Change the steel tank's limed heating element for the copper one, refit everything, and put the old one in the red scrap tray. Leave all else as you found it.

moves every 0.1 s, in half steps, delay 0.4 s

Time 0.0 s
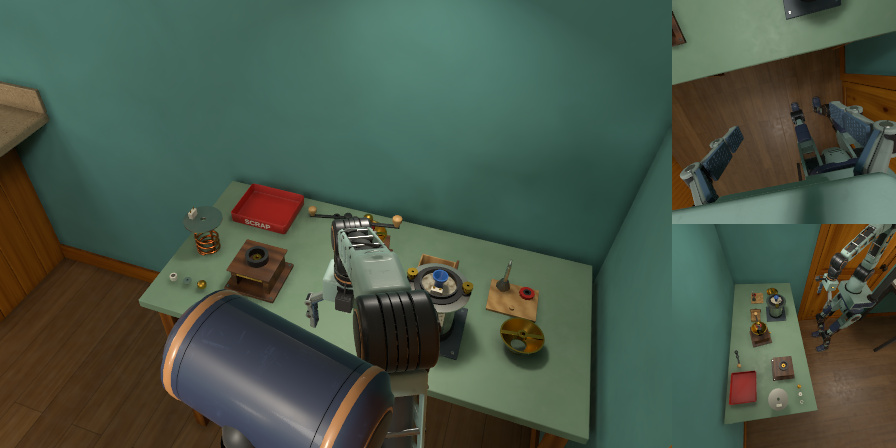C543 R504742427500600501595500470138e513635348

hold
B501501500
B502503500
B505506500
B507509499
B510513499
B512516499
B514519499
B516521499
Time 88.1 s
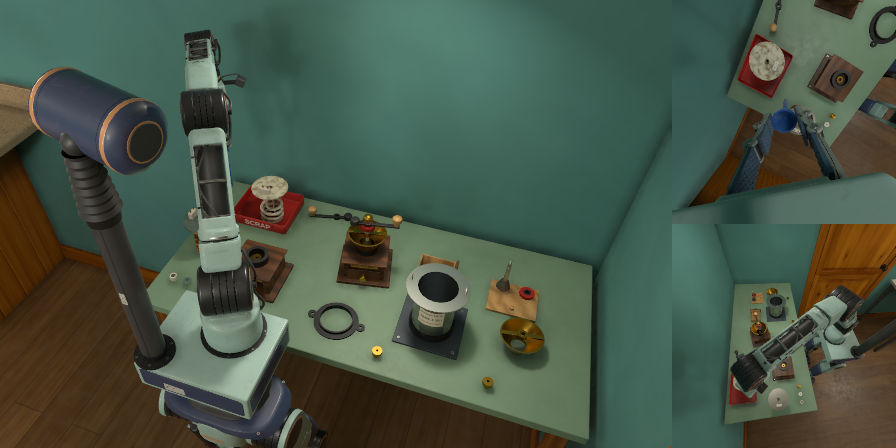C543 R417724582508600503534500406038e431652495

R448526461499548498500
R461534469499544498500
R475536481500534500500
R490524493501520502500
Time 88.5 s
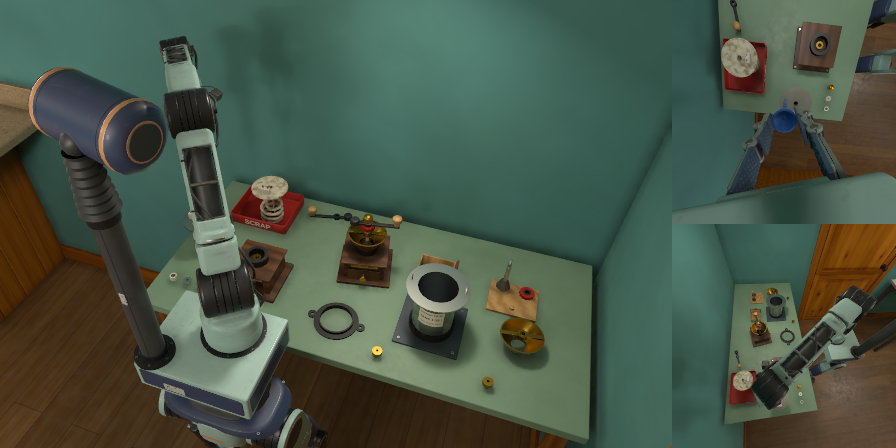C543 R404726573508600500497500400038e425649490

R499508498
R500500500
hold
hold
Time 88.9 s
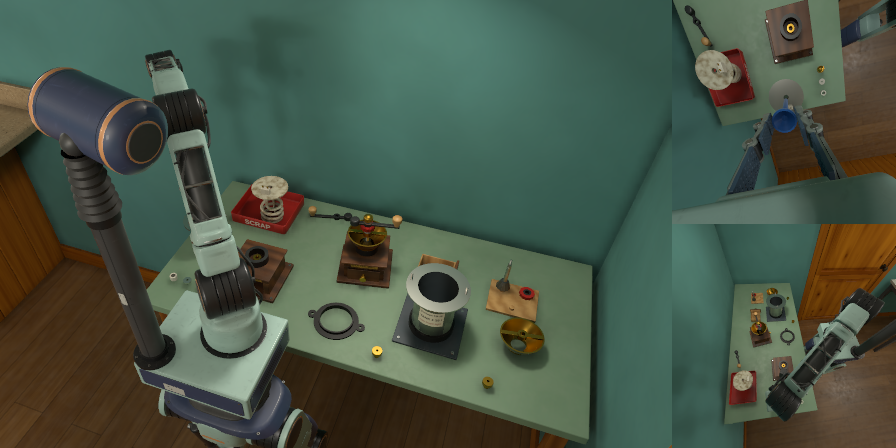C543 R397733567508600498467500405038e420648488

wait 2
R502516499500502500500
R503530498500504500500
R503532498
R502524499500502500500
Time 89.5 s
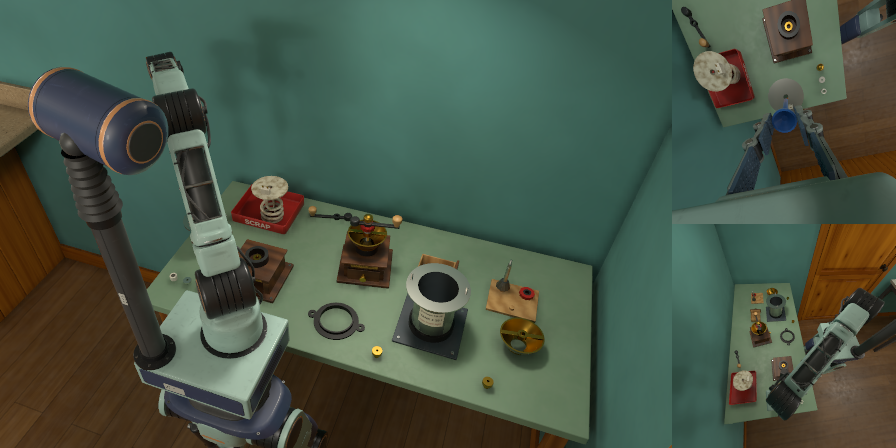C543 R397733567507600498467500406038e420648488

R500522500
R500522500
R500520500
R500518500
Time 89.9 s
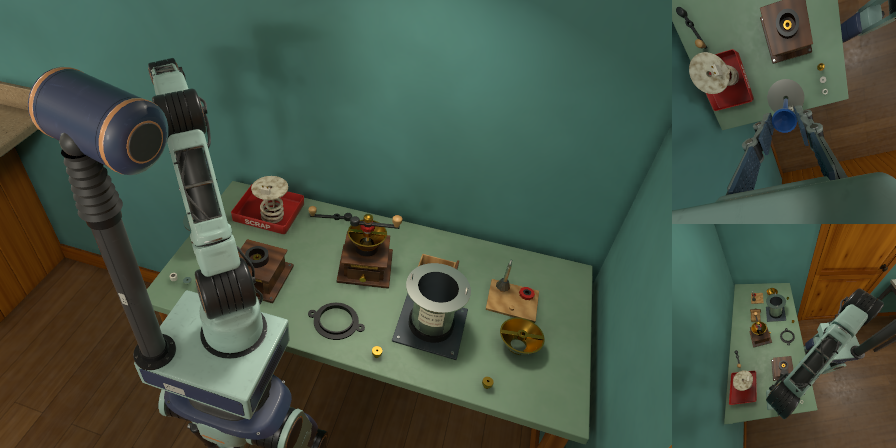C543 R397738567507600498466500406038e420649488

R500512500
hold
hold
hold
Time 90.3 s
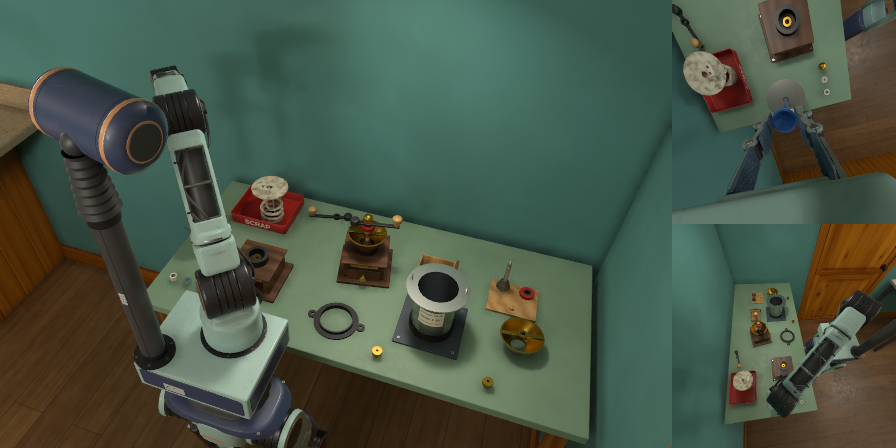C543 R397743567507600497465500406038e420650489

R500522500e504504509
R500548500
R502566499
R499570498
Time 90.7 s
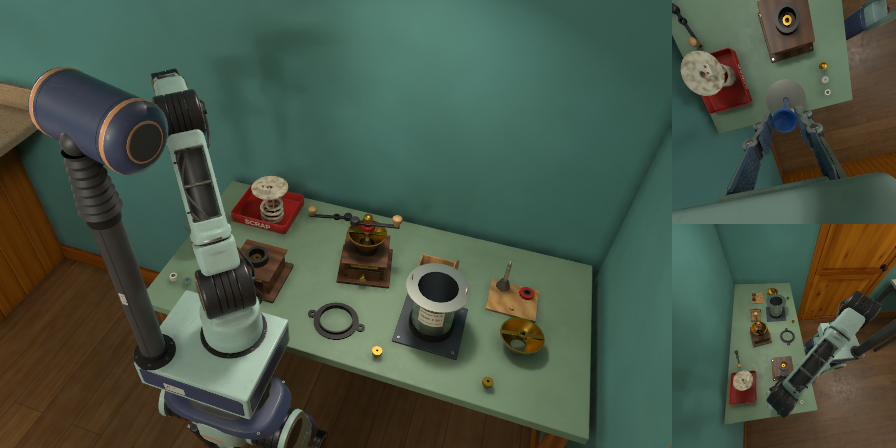C543 R397744567507600498465500406038e420650490

R499568498
R502568499
R502564499
R500558500
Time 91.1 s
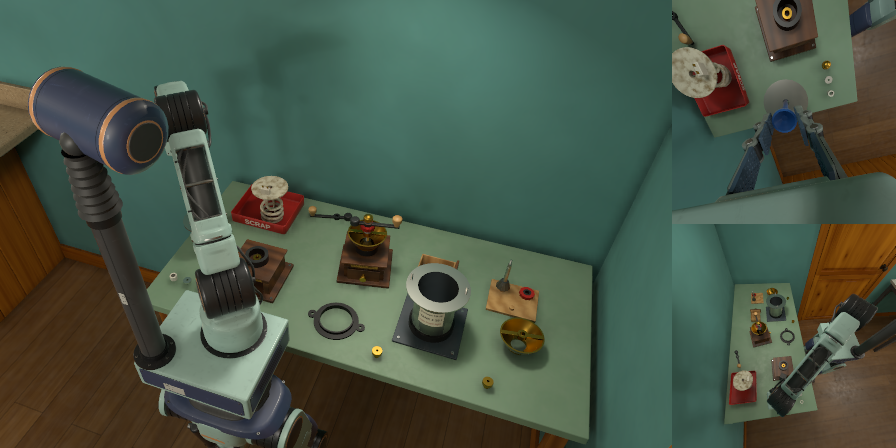C543 R397757567507600497465500406038e419653493

R500542500
R500526500
R500512500
hold
